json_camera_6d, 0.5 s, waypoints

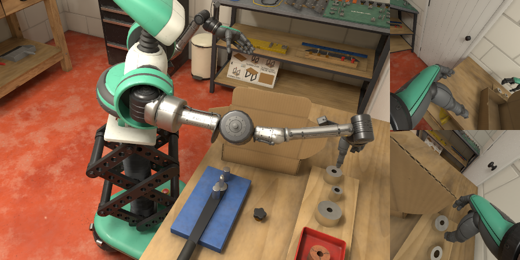R 473 83 1101, -2 77 64, 46 -56 69, 69, tips 15 5 125, 24 89 126, 7 89 125, -10 41 66, -22 39 59. L 192 -336 1432, 32 88 -34, -89 16 -42, 96, tips 15 12 123, 21 -106 124, 4 -106 125, -13 -107 122, -28 -104 102. Base. Camera 891, 1 -76 -65
{"right": {"position": [0.473, 0.083, 1.101], "rotation": [-0.888, -0.307, 0.342, 0.459, -0.562, 0.688], "gripper": 0.069, "thumb": [0.015, 0.005, 0.125], "index": [0.024, 0.089, 0.126], "middle": [0.007, 0.089, 0.125], "ring": [-0.010, 0.041, 0.066], "little": [-0.022, 0.039, 0.059]}, "left": {"position": [0.192, -0.336, 1.432], "rotation": [0.319, -0.438, -0.840, -0.892, 0.161, -0.423], "gripper": 0.096, "thumb": [0.015, 0.012, 0.123], "index": [0.021, -0.106, 0.124], "middle": [0.004, -0.106, 0.125], "ring": [-0.013, -0.107, 0.122], "little": [-0.028, -0.104, 0.102]}, "base": [0.000, 0.000, 0.000]}

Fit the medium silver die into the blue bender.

{"right": {"position": [0.470, 0.110, 1.123], "rotation": [-0.888, -0.306, 0.342, 0.459, -0.562, 0.688], "gripper": 0.064, "thumb": [0.015, 0.006, 0.125], "index": [0.023, 0.089, 0.126], "middle": [0.007, 0.088, 0.125], "ring": [-0.010, 0.040, 0.066], "little": [-0.021, 0.039, 0.059]}, "left": {"position": [0.192, -0.336, 1.432], "rotation": [0.319, -0.438, -0.840, -0.892, 0.161, -0.423], "gripper": 0.096, "thumb": [0.015, 0.012, 0.123], "index": [0.021, -0.106, 0.124], "middle": [0.004, -0.106, 0.125], "ring": [-0.013, -0.107, 0.122], "little": [-0.028, -0.104, 0.102]}, "base": [0.000, 0.000, 0.000]}
